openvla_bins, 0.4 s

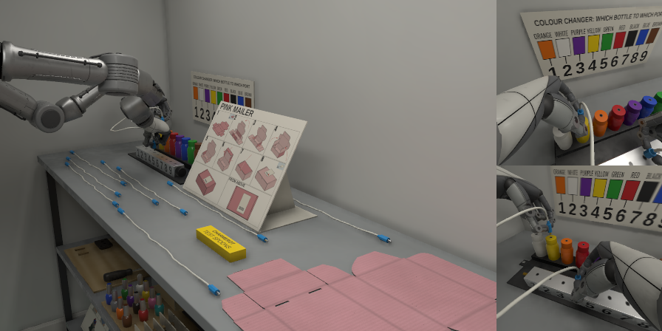R -345 -74 1837, -27 71 64, 83 -16 53, 0, tips 18 40 122, 19 63 123, 7 49 68, -11 47 60. L -335 -171 1961, 29 94 -17, -83 17 -53, 1, tips 18 -39 123, 19 -64 123, 7 -49 69, -11 -46 61. Base. Camera 1361, -1 -96 -28

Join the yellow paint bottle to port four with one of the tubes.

128 131 128 132 128 134 0 127 127 128 128 128 128 128 128 128 128 128 128 128 132 128 124 129 126 0 128 128 128 128 128 128 128 128 128 128 128 128 128 128 128
